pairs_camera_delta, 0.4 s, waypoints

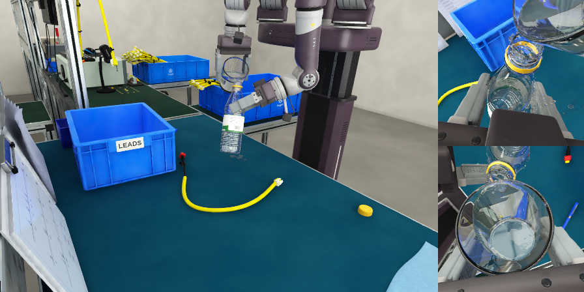R 41 -223 939, -5 88 48, -97 7 -24, 79. L 50 -112 887, -90 40 15, 16 -1 99, 57. Camera 425, 3 -92 -40

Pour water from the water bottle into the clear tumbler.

R: position x=+0 y=-1 z=-1 grip=-10 | L: position x=+0 y=-1 z=+0 rotation rx=-0.2 ry=-0.1 rz=+0.1 grip=-13
